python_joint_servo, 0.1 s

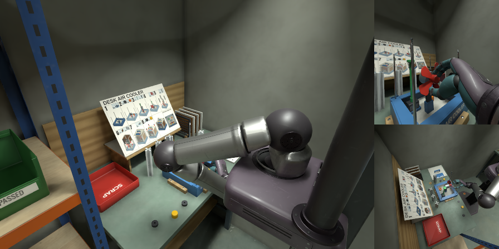R joints -27 112 -18 113 66 -106 87, 396 -134 142, 93 -8 -35, 21 -66 72, 38, tips 15 20 124, 24 73 125, 6 73 125, -10 40 66, -22 39 60. Torso joints 923. Base. Camera -20 521 735, 55 -70 -46, -78 -63 1
arm.servo_j([-0.466, 1.963, -0.311, 1.981, 1.150, -1.845, 1.526])
arm.gripper.move(0.038)
arm.move_thumb(0.015, 0.020, 0.124)
arm.move_index(0.024, 0.073, 0.125)
arm.move_middle(0.006, 0.073, 0.125)
arm.move_ring(-0.010, 0.040, 0.066)
arm.move_little(-0.022, 0.039, 0.060)
torso.move(0.923)
base.move(0.000, 0.000, 0.000)

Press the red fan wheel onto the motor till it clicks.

arm.servo_j([-0.477, 1.959, -0.329, 1.955, 1.143, -1.817, 1.490])
arm.move_index(0.024, 0.074, 0.125)
arm.move_little(-0.021, 0.039, 0.059)
torso.move(0.922)
